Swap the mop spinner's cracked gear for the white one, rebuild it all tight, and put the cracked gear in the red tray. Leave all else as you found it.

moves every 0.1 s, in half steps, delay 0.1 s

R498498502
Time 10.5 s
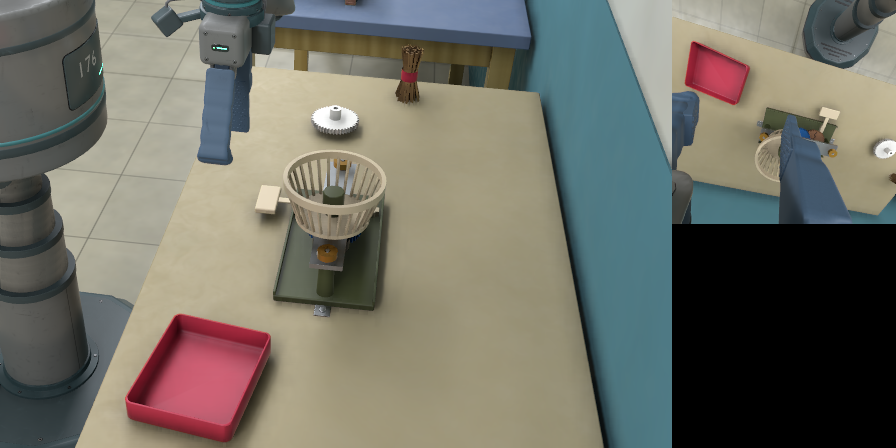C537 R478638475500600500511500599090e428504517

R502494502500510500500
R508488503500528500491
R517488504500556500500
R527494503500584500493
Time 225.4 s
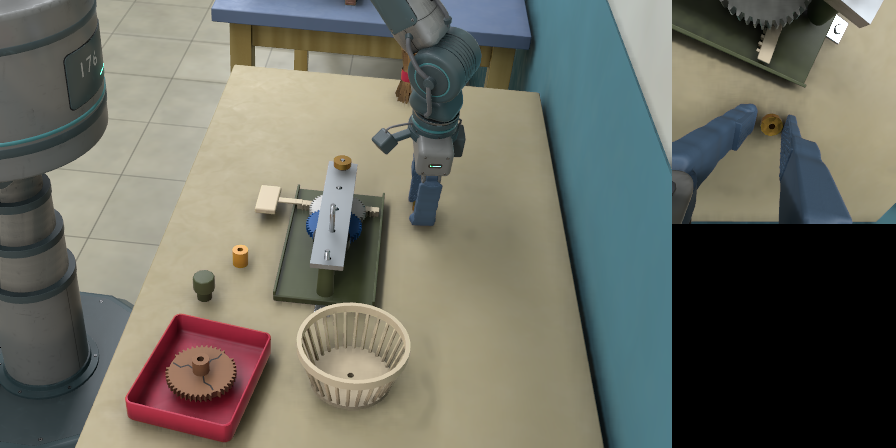C537 R541693520499598519498481598031e475564528

hold
R498502500500500500473
hold
hold
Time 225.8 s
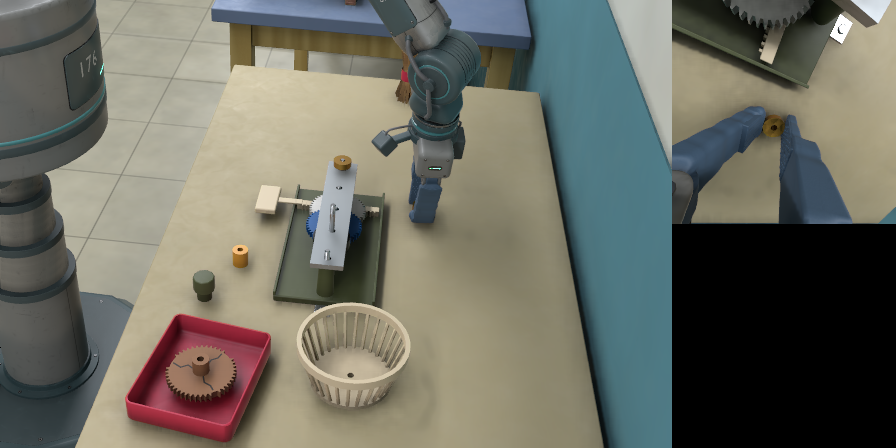C537 R542694520499598519498481598024e475565528

hold
hold
hold
R494482499500494500500
R489462491500486500500
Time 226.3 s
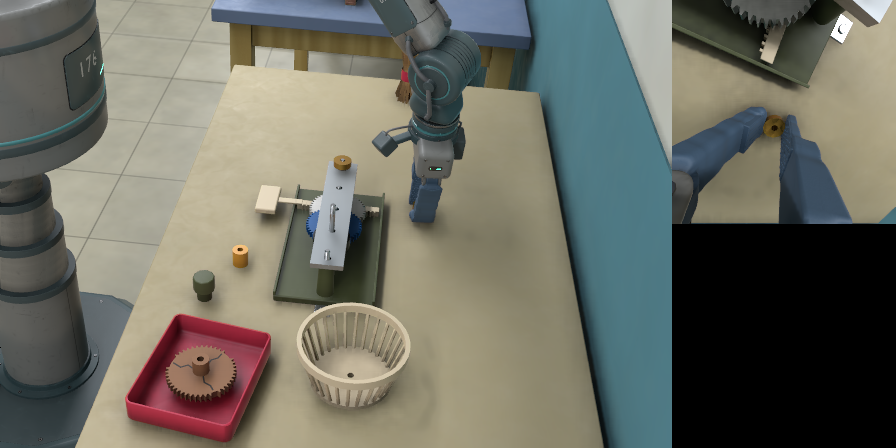C537 R542694520499598519498481598023e475565528

R477436470500464500500
R460426450500442500500
R452426435500426500500
R450436431498420502500
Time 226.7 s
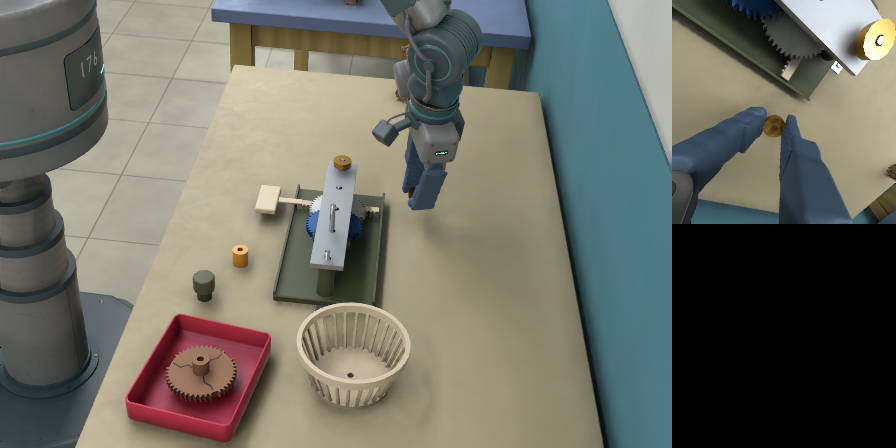C537 R538685515496598519479481596023e472556525

R448444427498416502500
R447450425498412502500
R445454424498410502500
R445458424498410502500
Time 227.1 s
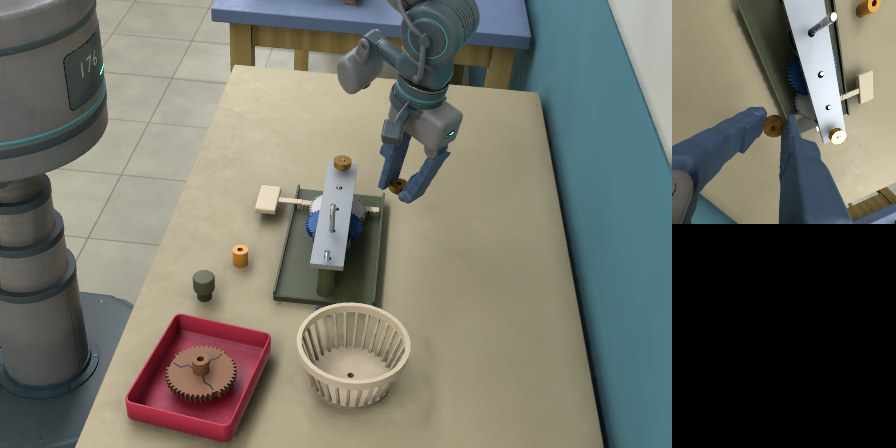C537 R527671498486598513423481561023e467548520

R445464422498410500500
R445470420498408500500
R447476419498408500500
R449484421498408500500
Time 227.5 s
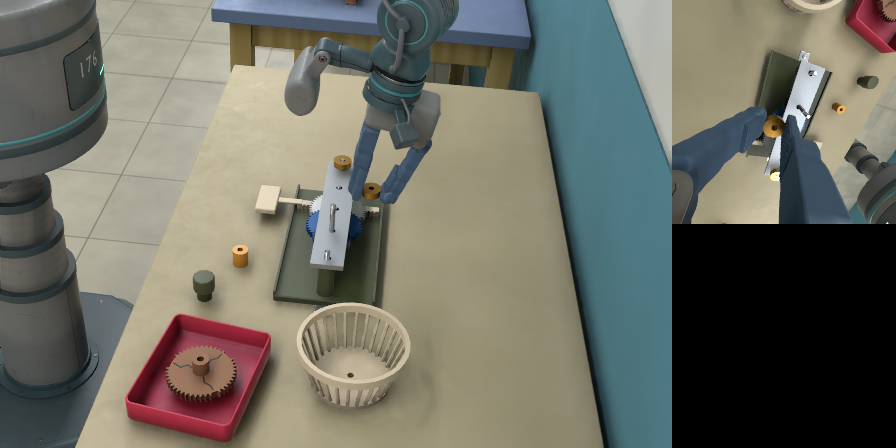C537 R515664481482598501402482500023e461540515

R452508427496414500500
R457530436496424500500
R472544463498454502500
R488542487498482500500
